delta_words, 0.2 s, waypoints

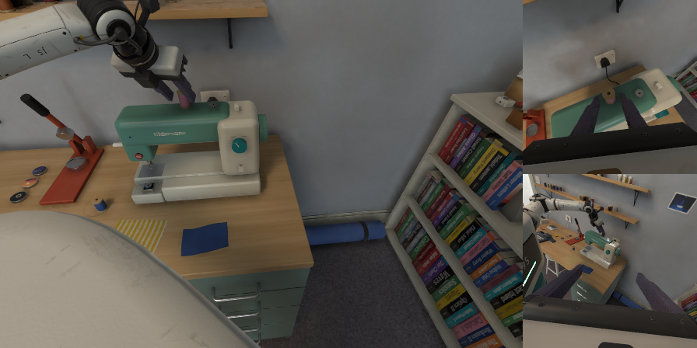R 217 103 81, -45 44 78, 84 -9 54, 128. L -203 288 594, 10 79 61, 99 0 -17, 48. Camera 585, 0 68 73, 100 0 0

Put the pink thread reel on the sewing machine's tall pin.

R right 0 L left 6 up 21 near 31 tipaway 1
